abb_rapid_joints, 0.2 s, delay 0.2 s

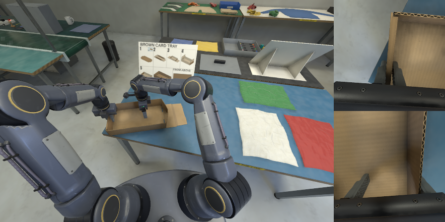R joints -18 66 24 61 -41 72 -42, 547 71 15, 1 1 -100, 100 4 1, 88. L joints -4 33 -11 94 -21 53 9, 490 273 29, 0 4 -100, 3 -100 -4, 12. Torso joints 398. Base. Camera 47 -8 625, 62 -8 -78, -13 -99 0
T_ROB_R: MoveAbsJ [-18.3,65.6,24.0,61.4,-41.2,71.9,-42.4], vmax, fine, tool0;
T_ROB_R: g_MoveTo 88.0;
T_ROB_L: MoveAbsJ [-3.8,32.5,-10.7,94.4,-20.6,53.3,8.9], vmax, fine, tool0;
T_ROB_L: g_MoveTo 12.0;
Set_torso [397.5];
Set_base [0.0,0.0,0.0];

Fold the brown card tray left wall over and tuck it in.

T_ROB_R: MoveAbsJ [-18.3,65.6,23.3,63.0,-42.3,69.7,-41.4], vmax, fine, tool0;
T_ROB_R: g_MoveTo 87.7;
T_ROB_L: MoveAbsJ [-1.9,32.2,-9.7,94.4,-18.8,52.9,6.7], vmax, fine, tool0;
T_ROB_L: g_MoveTo 4.2;
